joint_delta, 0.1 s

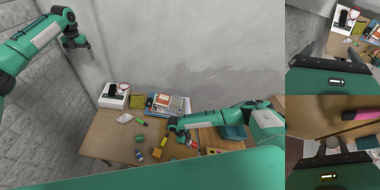R joints 51 44 -107 98 61 -98 14, 327 -357 66, -40 -58 -71, 82 -57 -1, 42. L joints 87 26 -75 56 79 -100 18, 773 247 474, 1 1 -100, -20 -98 -1, 110. Torso joints 813. Base. Head -8 50. Camera 133 -12 858, 63 -9 -77, -15 -99 0

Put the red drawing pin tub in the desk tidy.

R499516510513503513510490 L500500500501500500501500 B500500500
